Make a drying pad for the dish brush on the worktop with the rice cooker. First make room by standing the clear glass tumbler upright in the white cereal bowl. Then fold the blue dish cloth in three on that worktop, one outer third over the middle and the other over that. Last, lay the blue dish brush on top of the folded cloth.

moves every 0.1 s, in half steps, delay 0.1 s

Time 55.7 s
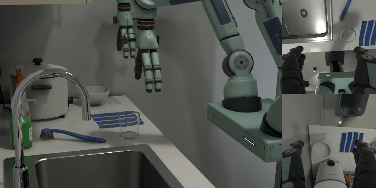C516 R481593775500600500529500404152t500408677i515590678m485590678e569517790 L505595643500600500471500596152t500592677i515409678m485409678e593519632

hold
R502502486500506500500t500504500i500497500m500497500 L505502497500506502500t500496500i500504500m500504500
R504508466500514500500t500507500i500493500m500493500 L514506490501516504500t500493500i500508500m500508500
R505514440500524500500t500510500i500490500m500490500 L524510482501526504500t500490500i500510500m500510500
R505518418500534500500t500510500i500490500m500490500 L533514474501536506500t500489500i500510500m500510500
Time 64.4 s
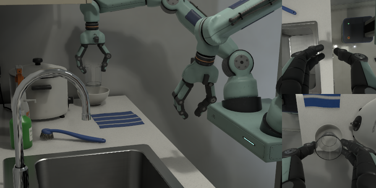C516 R446614776501600500404501471069t500453676i515543678m485545678e534539780 L542613614484596524595508531028t500526677i515475678m485475678e634513615

hold
hold
hold
R500518500
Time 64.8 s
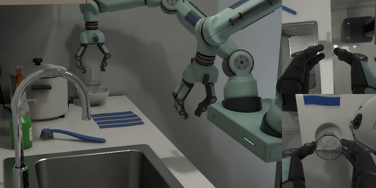C516 R445614777501600500404500471069t500453676i515543678m485545678e534539780 L543613614484596524595508531028t500526677i515475678m485475678e634513615

R500540502
R502554502
R502556502
R502554502
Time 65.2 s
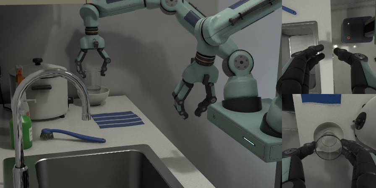C516 R445621778501600500404501471069t500453676i515543678m485545678e533540781 L542613614484596524595508531028t500526677i515475678m485475678e634513615

R500548500
R500536500
R502524500
R502514500
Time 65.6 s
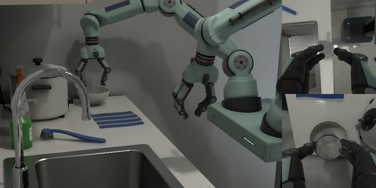C516 R445632778501600500404501471069t500453676i515543678m485545678e532542782 L542613614484596524595508531028t500526677i515475678m485475678e634513615

R500512498
R500508500
hold
hold
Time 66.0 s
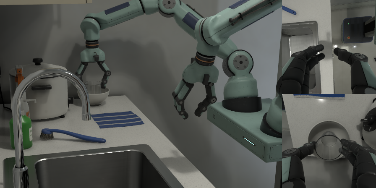C516 R446635778501600500404500471069t500453676i515543678m485545678e531543782 L542613614484596524595508531028t500526677i515475678m485475678e634513615

R500498500
hold
R500500500t500508499i500493499m500493499
Rt500501500i500499500m500500501
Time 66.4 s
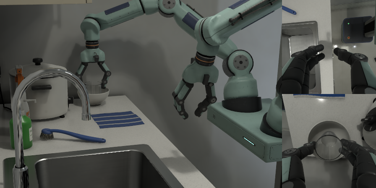C516 R446635778500600500404500471069t500452676i515543678m485545678e531543782 L543613614484596524595508531028t500526677i515475678m485475678e634513615

Rt500499500i500501500m500501500
Rm500501500
Rt500499500i500501500m500501500
Ri500501500m500501500
Rt500496500i500506500m500505500
Rt500491500i500512500m500508500
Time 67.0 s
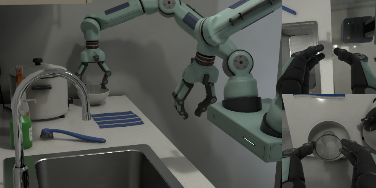C516 R446635778500600500404500471074t500450676i515545678m485547678e531543782 L543613614484596524595508531028t500526677i515475678m485475678e634513615

Rm500508500
Rt500496500i500506500
hold
Rt500501500
R500490500
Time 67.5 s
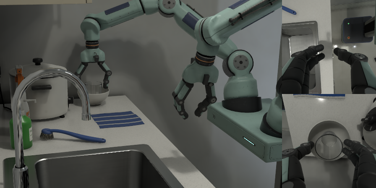C516 R446635778500600500404500471091t500442676i515556678m485555678e531543782 L542613614484596524595508531028t500526677i515475678m485475678e634513615

R500474500
R500456500
R500444500
R500446500
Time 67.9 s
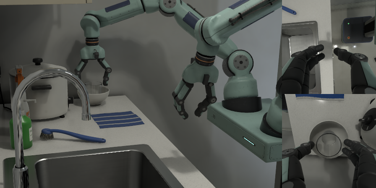C516 R446630778500600500404500471090t500443676i515556678m485555678e532542782 L543613614484596524595508531028t500526677i515475678m485475678e634513615

R500456500
R500472500
R500488500
hold
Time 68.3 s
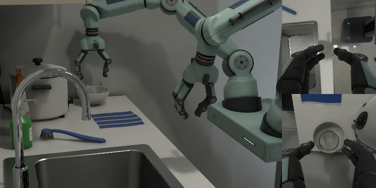C516 R446621778500600500404500471090t500443676i515556678m485555678e533540781 L543613614484596524595508531028t500526677i515475678m485475678e634513615

hold
R518500489498500502500t500502500i500498500m500499500 L492504521
R539498477494500501500t500505500i500495500m500495500 L482510543
R559496464492500501500t500509500i500491500m500492500 L471514568
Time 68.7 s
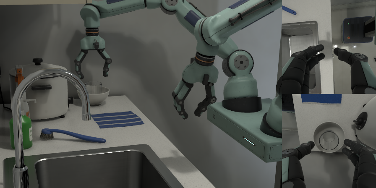C516 R447621777500600499404500471090t500443676i515556678m485555678e535539781 L542614616484596524595508531028t500526677i515475678m485475678e634513615

R571500456488500500500t500511500i500489500m500489500 L465518583
R579512447486500499500t500512500i500488500m500488500 L460520596
R579524445486502499500t500511500i500488500m500488500 L457520600
R573540444486502499500t500511500i500488500m500488500 L457522600
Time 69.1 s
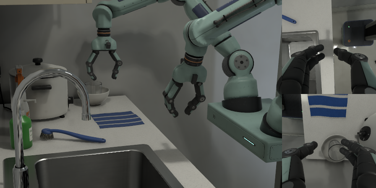C516 R461622768499600492404497471068t500454677i515545678m485544678e546529784 L535617632484596523595508531028t500526677i515475678m485475678e626513616

R565552443484500499500t500511500i500488500m500488500 L456522600
R563560444484500499500t500512500i500488500m500488500 L456522600
R561562446486500499500t500503499i500498499m500497499 L456520600
R556556449486500499500t500512497i500491498m500490498 L457522600
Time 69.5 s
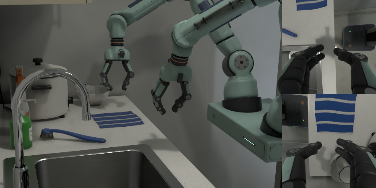C516 R476632756499598481404494472040t500468677i515531678m485530678e554524787 L525622654484596523595508531028t500526677i515475678m485475678e613515620

R551550452488500500500t500502500i500498500m500497500 L457522600
R539540464490500498500t500503501i500497501m500497501 L457522600
R527528476492500499500t500502500i500498500m500498500 L457520600
R514514488t500514495i500489497m500489496e498504510 L457520600
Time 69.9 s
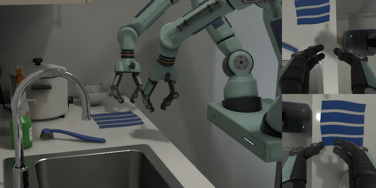C516 R486643746500596473404492473029t500473676i515526678m485525678e555524788 L516627675485596523595508531028t500526677i515475678m485475678e598518628

Rt500500501i500499500m500499500 L458522598
Rm500502501 L458528596
Rm500506502 L461536594
R500500498t500497501 L466546585
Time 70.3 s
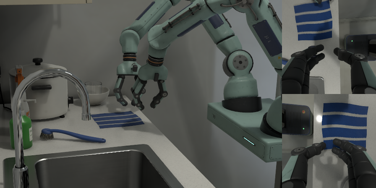C516 R488644744500596471404492473022t500477676i515522677m485521677e555524789 L506632696485596523595508531028t500526677i515475678m485475678e584523640

L475552573
L484546552
L490536535
L495518515
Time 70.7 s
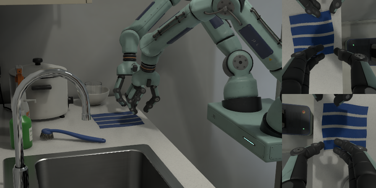C516 R488645744500596471404492473028t500474677i515524678m485524678e555524789 L500642711485596523595508531028t500526677i515475678m485475678e574530652

L497506504
hold
hold
hold
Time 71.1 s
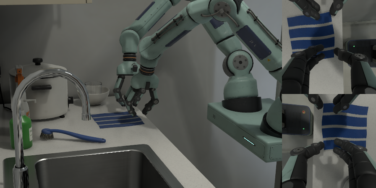C516 R488645744500596471404492473028t500474677i515524678m485525678e555524789 L499644714484596523595508531028t500526677i515475678m485475678e572531654

R500498500
Re508506501 Le505508495
Re512512500 L502498500e507514493
Re514516501 Le511516494
Re516518501 Le511516496
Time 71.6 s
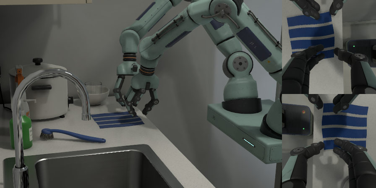C516 R488645744500596471404492473028t500474677i515524678m485525678e556526789 L500645714484596524595508531028t500526677i515475678m485475678e573532653

Re516522501 L500498500e513522496
Re518526501 Le513524494
R500498500e520528500 Le515528495
Re520530500 Le515530497
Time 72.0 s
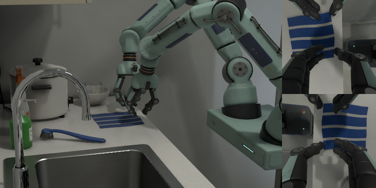C516 R488644744500596471404492473028t500474677i515524678m485525678e559530789 L500644714484596524595508531028t500526677i515475678m485475678e575537652

Re520532500 Le515530497
Re518532501 Le515530497
Re518532501 Le515530497
Re516534499 Le513532498
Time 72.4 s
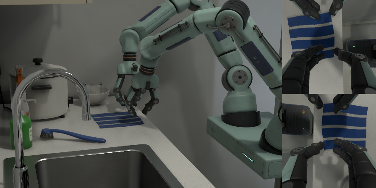C516 R488644744500596471404492473028t500474677i515524678m485525678e563537789 L500644714484596524595508531028t500526677i515475678m485475678e579543651

Re516534499 Le513534498
Re516536501 L500500500e513534498
R500500500e514536501 Le513534498
Re512530500 Le510530500
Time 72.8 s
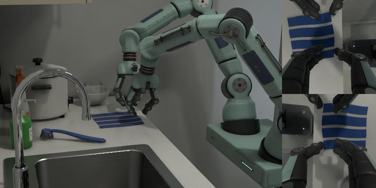C516 R488644744500596471404492473028t500474677i515524678m485525678e567544789 L500644714484596524595508531028t500526677i515475678m485475678e581550651

Re508526499 Le508524499
R500502498e506520499 L500500500e506520499
Re504516499 L500502500e504516499
Le502510500
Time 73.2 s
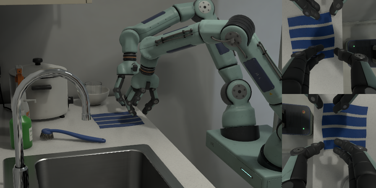C516 R488644744500596471404492473028t500474677i515524678m485525678e569550789 L500644714484596524595508531028t500526677i515475678m485475678e583556651

hold
hold
hold
R490508498499502506500 L491510494499498506500
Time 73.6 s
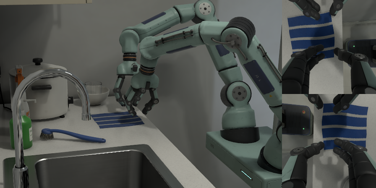C516 R488644744500596471404492473028t500474677i515524678m485525678e569551789 L500644714484596524595508531028t500526677i515475678m485475678e584557651

R482516499496504511500 L482516489498496512500
R480518498496504513500 L478520488496494513500
R482518499496504513500 L480520488496494513500
R486518498498504512500 L485518491498496510500
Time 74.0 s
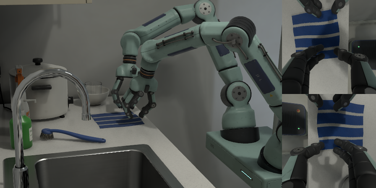C516 R485647744492595469404484475028t500474677i515524678m485525678e570551790 L496647712476595521593516534028t500526677i515475678m485475678e584556651

R492518499499502506500 L491516492499498506500
R496516499 L494518497
R500516502 L498518500
R502510500 L500512500
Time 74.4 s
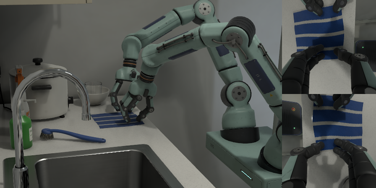C516 R483651743488594468405480477027t500475677i515524678m485525678e569551790 L494651710472594520592520535028t500525676i515475678m485475678e584556652

hold
R498508500 Lt500502501
Rt500497501 Lt500503501
hold
R502508502t500496501 L502508500t500504501
R511506504 L512508502
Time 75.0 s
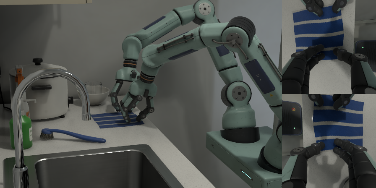C516 R483651743488594468405481477026t500476676i515524678m485525678e569551790 L494651711472594520592519535026t500524676i515475678m485475678e584557652

R523506508 L521506506t500505502
R533504510t500494502 L531504508
R537504511t500493502 L537504511t500507503
R539504511 L537506511t500508503
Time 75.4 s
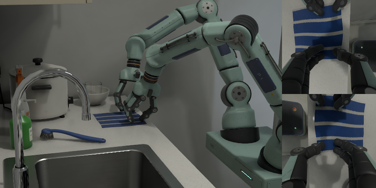C516 R488651745488594468405480477025t500477675i515524678m485525678e573550791 L498651712472594520592520535025t500523676i515475678m485475678e586555652

R535504510t500492503 L535506510
R529504509t500492503 L529506509t500509503
R519502508 L519502506
R511496504t500492502 L510496502t500509502
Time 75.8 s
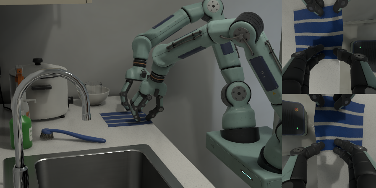C516 R494651747488594468405480477027t500475676i515524678m485525678e579548792 L504651714472594520592520535026t500524676i515475678m485475678e590552652

R510490502t500493502 L509492504t500508502
R518490503 L517490507t500506501
R529492507500500502500t500502499 L528492511t500500499
R539500509t500505498 L538498513499500504500t500495499
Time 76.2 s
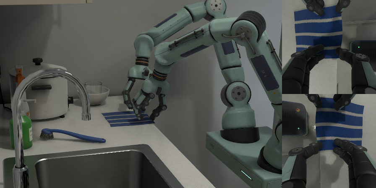C516 R497649748488594468405480477034t500468678i515524678m485525678e582548792 L507649715472594520592520535035t500532678i515475678m485475678e592551652

R539508509497502508500t500505498 L536508513496498509500t500494499
R531514506495506517500t500504499 L530516512495494517500t500495499
R522516502493508525500t500502500 L521518510492492523500
R514518499491508527500 L513520506491492527500
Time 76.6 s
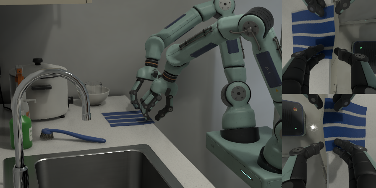C516 R504651749479592466406471480029t500473676i515524678m485525678e593546794 L514651717463592516589529536029t500527677i515475678m485475678e599548654

R506520499491508527500 L505520505491492529500
R502518500491508527500 L502518502493492527500e537494553
R500514498493508527500 L500512502493492525500e531498552
R500510498494506523500 L498512502494494523500e530500556
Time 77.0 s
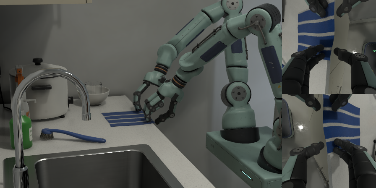C516 R505655749459583462413452488028t500474677i515524678m485525678e602545795 L515654718445583509579548539028t500526677i515475678m485475678e608545665

R498508498494506519500 L498512502492494519500e531502563
R498508500496504513500 L498510502495494515500
hold
Lm500501500
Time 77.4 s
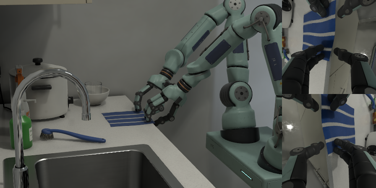C516 R505656749448576461420441493028t500474677i515524678m485525678e605546798 L514656718435576503570559539029t500526677i515475678m485475678e614545676

hold
R500502500500500500500
Rm500499500 Lm500502500
hold
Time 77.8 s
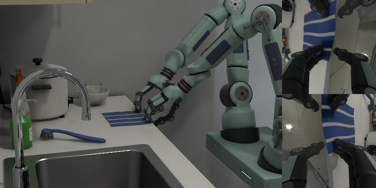C516 R505656749447576461420440493029t500474677i515524678m485526678e606547799 L514656718434575503570559539029t500526677i515475678m485475678e615546678

R498502498t500501500i500499500m500499500 Lt500498500i500502500m500501500
R496500497t500505500i500496500m500500501 L495502495t500495500i500505500m500500501
R494498499m500501500 L493498495t500495500i500505500m500499500
R492494499501500496500t500505500i500496500m500501500 L491496494501500496500t500495500i500505500m500499500
R492492499501498492500t500505500i500496500 L493494495501502492500t500495500i500505500m500500499
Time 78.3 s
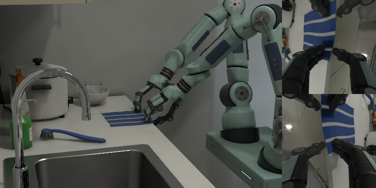C516 R504656749448576461420441493023t500478677i515521678m485526678e605547799 L513656718435576503570559540022t500522677i515479678m485474678e615546677

R492492499503494484500t500505500i500496500 L495494495505504485500t500495500i500505500
R494492499506492479500t500505500i500496500 L495492495506506479500t500495500i500505500
R494492501509494475500t500505500i500496500 L493490495509508475500t500495500i500506500m500499500
R494492501509494473500t500505500i500496500 L495490495509508473500t500495500i500506500e459508444
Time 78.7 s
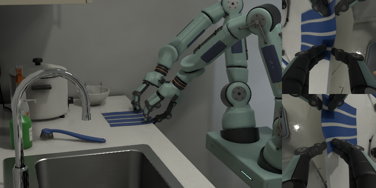C516 R503654748459583462414451488015t500484677i515517678m485526678e602545795 L513654717444583507578549539014t500516677i515485678m485475678e609546668

R492492501509492473500t500499500i500496500 L493490495509508471500t500495500i500506500e463510455
R490490500509490471500t500499500i500496500 L492492497510510469500t500500499i500506500
R488490498510490467500t500498500i500496500 L489492496510510467500t500502500i500506500
R487492496510490465500i500496500 L487492494510510465500i500506500
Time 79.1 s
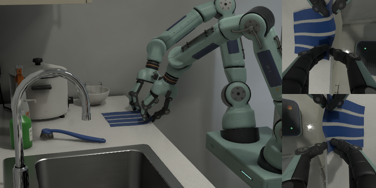C516 R502652749479592466407471480012t500485677i515513678m485526678e593546794 L512652716463592516588529536007t500512676i515492678m485474678e601548657

R484492497511490463500i500496500 L485492495511512463500t500498500i500501499
R485490495510490465500i500495500 L485492495511512463500t500493498i500502498m500503499
R485490495508490469500i500495500 L485490493510510467500t500490496i500504496m500506498
R487492496507492475500i500495500 L487490494509508475500t500491496i500506497m500507498
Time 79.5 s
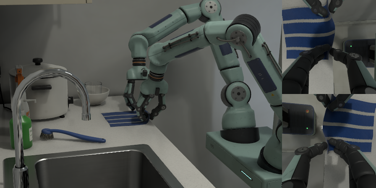C516 R499650748505596473404497472010t500484677i515508678m485526678e577549792 L509650716489596525595503530004t500511676i515494678m485475677e588554650

R486494498505496485500t500501500i500500499m500499500 L487494494505504485500m500505499
R484492497504498491500t500505498i500499499m500497499 L485494493504502491500
R480486496502498490500t500503500i500498500m500497500 L483486493504502491500t500493497
R477480494502496488500t500505500m500495500 L477480492502504488500
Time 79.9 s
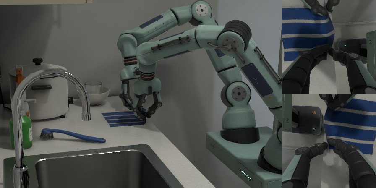C516 R496648748516596477405509469006t500487676i515505677m485525678e566553789 L507648714500596529596491527000t500509675i515494677m485481676e580559649

R473480491504496487500 L473480491502504486500
R472482489505496485500t500505500m500495500 L471484493505504485500i500507497m500501500
R468490488505494483500t500506500m500495500 L469490490505506483500
R465500490505494483500t500506499m500495500 L467500490505506483500
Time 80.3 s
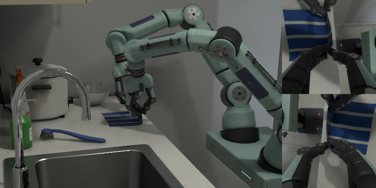C516 R491644746527594480408519466001t500489677i515505679m485520678e556557786 L501644712511594532595481524000t500508675i515494677m485481676e573565650

R467512490505494483500t500506499m500495500 L467512492505506483500
R471518491505496485500t500502499i500497499m500495500 L471518493505504485500
R473522491504496489500m500495500 L473522491504502491500
R477520494m500495500 L477520494501502494500i500508497
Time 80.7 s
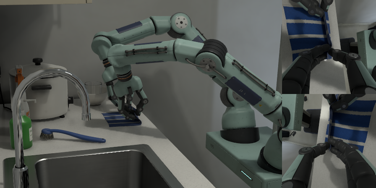C516 R484647744539591485412531464000t500491678i515507679m485514678e542566780 L495647711523591535593469519000t500508675i515494677m485482676e562577653

R483516495m500495500 L483516495
R489512496500500500500m500495500 L489514496
Rm500495500
Rm500495500
